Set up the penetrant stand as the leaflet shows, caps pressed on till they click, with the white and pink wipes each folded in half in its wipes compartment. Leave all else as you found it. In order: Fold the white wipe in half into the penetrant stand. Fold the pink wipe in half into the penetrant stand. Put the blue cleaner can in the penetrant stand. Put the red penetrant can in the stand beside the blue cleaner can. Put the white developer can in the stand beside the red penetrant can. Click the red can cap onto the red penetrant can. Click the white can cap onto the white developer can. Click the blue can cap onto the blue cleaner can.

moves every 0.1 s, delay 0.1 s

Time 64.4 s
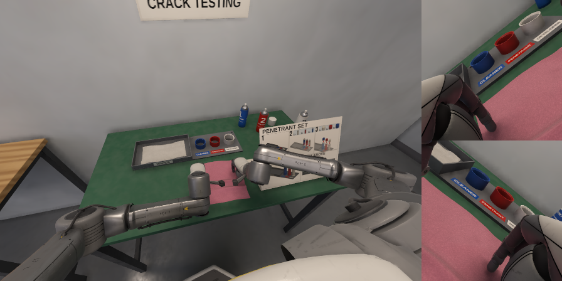C544 R529665360497599511474489596018t514525634i517573636m507547580r489544571e619598306 L485665353498599514517514402023t514480635i516428636m507453580r489457571e411614282 E478544

R499502507 L497504506t502488499
R499502505501501500500t501508499 L497504505t503486498
R499502503 Lt503485498
Rt502508499 Lt503484498
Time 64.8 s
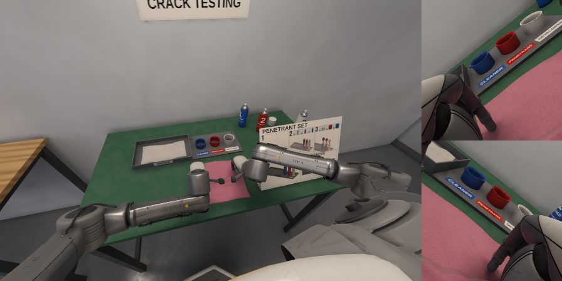C544 R528665363497599511476489597018t514526635i517573636m507547580r489544571e618599307 L485665355498599513517513402023t514479635i516428636m507453580r489457571e412614283 E478544

Lt502488498
Rt501506499
Lt501496499
Lt500499500
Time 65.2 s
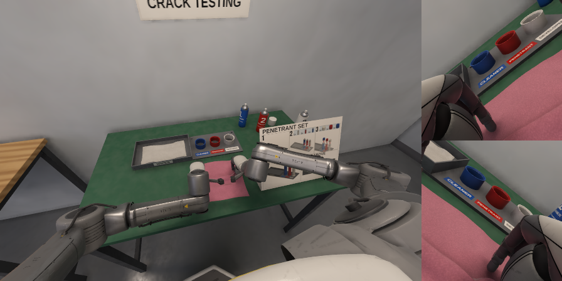C544 R528665363497599511477489597014t515529635i517573636m507547580r489544571e618599307 L485666355497599514517514403009t516465633i516428636m507453580r489457571e412614282 E478544

R500501500t501504499 Lt500501500
Lt500503500
R500501499t501503499 Lt499504501
R500501497500499500500t500501499 L500500498t499505501
R500500495 L500500497t499506501
